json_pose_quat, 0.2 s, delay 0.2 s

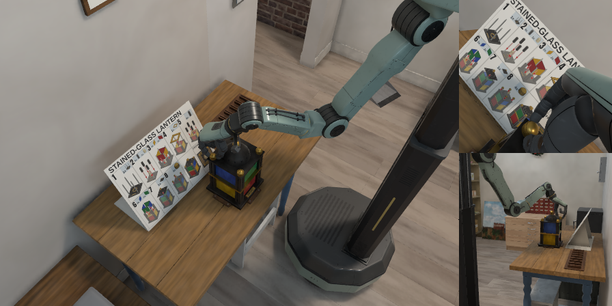R 493 470 220, 0 -1 -100, 97 24 0, 9, tips 17 37 148, 21 75 150, 8 54 83, -13 50 76. Base. Camera -16 1113 1285, 34 -51 -79, -82 -57 1
{"arm": {"position": [0.493, 0.470, 0.220], "rotation": [0.002, 0.617, 0.787, -0.002], "gripper": 0.009, "thumb": [0.017, 0.037, 0.148], "index": [0.021, 0.075, 0.150], "middle": [0.008, 0.054, 0.083], "ring": [-0.013, 0.050, 0.076]}, "base": [0.000, 0.000, 0.000]}

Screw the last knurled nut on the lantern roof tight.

{"arm": {"position": [0.493, 0.471, 0.221], "gripper": 0.015, "thumb": [0.014, 0.033, 0.148], "index": [0.025, 0.079, 0.150]}}
